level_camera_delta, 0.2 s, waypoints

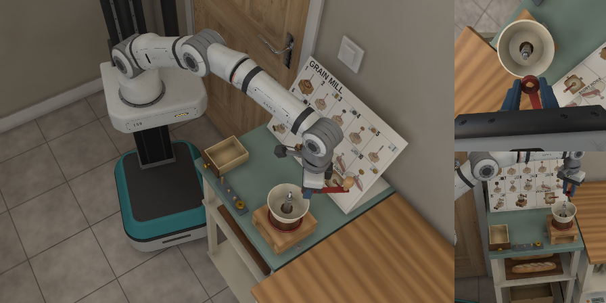R 210 992 593, 0 100 0, 13 0 99, 29. Base. Camera 1224, 0 81 58, 100 0 0

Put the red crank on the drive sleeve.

R490498495500536500471 B500500500
